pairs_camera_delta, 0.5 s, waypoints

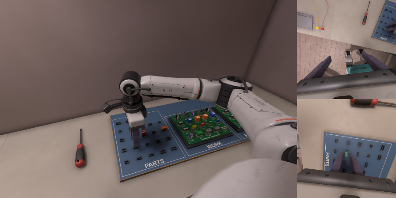R -54 166 580, 0 82 57, -31 -54 78, 30. L -285 91 100, 0 82 57, 74 -38 56, 128. Base. Head -42 34. Camera 526, 0 -82 -57

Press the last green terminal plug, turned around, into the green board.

R: position x=+1 y=+22 z=+16 rotation rx=-0.1 ry=+0.1 rz=-0.1 grip=-30 | L: position x=+0 y=+0 z=+0 | base forward=+0 left=+0 turn_left=+0.0 | head pan=+0.1 tilt=+0.0
